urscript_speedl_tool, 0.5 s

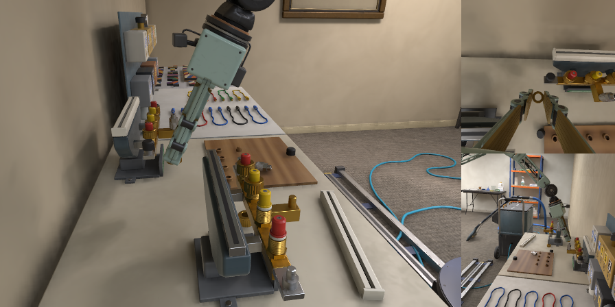R -111 255 627, -42 91 -2, -3 0 100, 30. Base. Camera 379, 0 39 92, 100 -1 0

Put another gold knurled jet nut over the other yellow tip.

speedl(in_tool([-0.030, -0.155, -0.181, -0.01, 0.00, 0.02]), a=5)
rq_move(222)
set_base([0.000, 0.000, 0.000])
